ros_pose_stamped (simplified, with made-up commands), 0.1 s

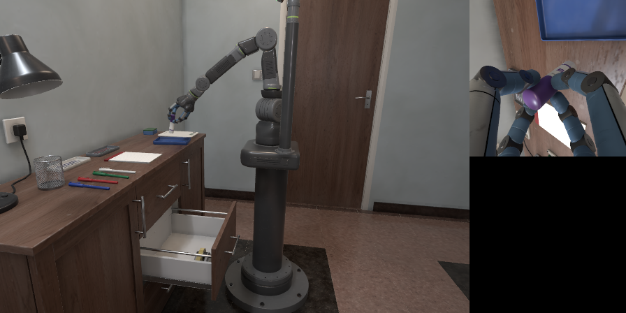R 526 14 948, 65 0 -76, -53 71 -46, 22, tips 0 -23 145, 16 0 145, -1 16 145, -21 0 146. Camera -62 1479 1164, 17 -95 -26, -98 -18 2
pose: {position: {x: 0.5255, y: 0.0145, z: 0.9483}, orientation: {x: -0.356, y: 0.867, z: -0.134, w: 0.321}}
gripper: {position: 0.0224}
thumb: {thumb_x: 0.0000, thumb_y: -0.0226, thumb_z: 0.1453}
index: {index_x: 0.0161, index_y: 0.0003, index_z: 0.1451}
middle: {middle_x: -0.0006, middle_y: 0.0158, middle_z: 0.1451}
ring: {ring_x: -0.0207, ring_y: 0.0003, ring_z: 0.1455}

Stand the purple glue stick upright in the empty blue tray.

pose: {position: {x: 0.5400, y: -0.0109, z: 0.9481}, orientation: {x: -0.356, y: 0.868, z: -0.133, w: 0.320}}
gripper: {position: 0.0076}
thumb: {thumb_x: 0.0000, thumb_y: -0.0112, thumb_z: 0.1400}
index: {index_x: 0.0023, index_y: 0.0010, index_z: 0.1381}
middle: {middle_x: -0.0012, middle_y: 0.0049, middle_z: 0.1399}
ring: {ring_x: -0.0027, ring_y: -0.0057, ring_z: 0.1365}
